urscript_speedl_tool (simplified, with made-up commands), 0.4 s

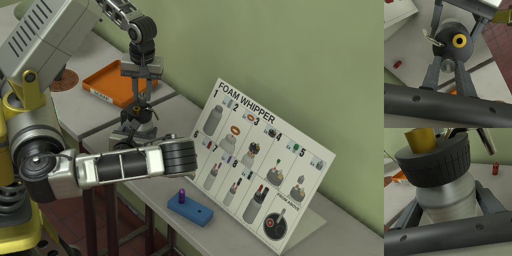R -93 1155 1450, 20 19 96, 98 0 -21, 78. L -87 1046 1465, 0 100 0, -99 0 11, 25. Base. Camera 1262, 3 62 78, 100 -5 0

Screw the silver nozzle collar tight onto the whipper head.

right: speedl(in_tool([0.000, 0.000, 0.000, 0.00, 0.00, 0.00]), a=5)
right: rq_move(93)
left: speedl(in_tool([0.000, 0.000, 0.000, 0.00, 0.00, 0.71]), a=5)
left: rq_move(217)
set_base([0.000, 0.000, 0.000])
